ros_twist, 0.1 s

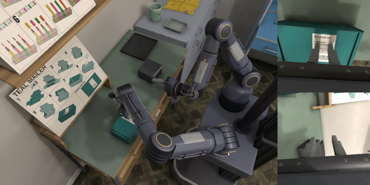R 473 39 1004, 97 -2 -26, 26 -1 97, 40. L 528 246 927, 0 0 -100, -1 -100 0, 20. Base. Camera 189 662 1928, 30 -47 -83, -87 -49 -4

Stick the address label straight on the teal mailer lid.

right_twist: {linear: {x: 0.000, y: 0.000, z: 0.000}, angular: {x: 0.00, y: 0.00, z: 0.00}}
right_gripper: {position: 0.040}
left_twist: {linear: {x: -0.049, y: 0.008, z: 0.025}, angular: {x: 0.00, y: 0.00, z: 0.00}}
left_gripper: {position: 0.020}
cmd_vel: {linear: {x: 0.000, y: 0.000}, angular: {z: 0.00}}
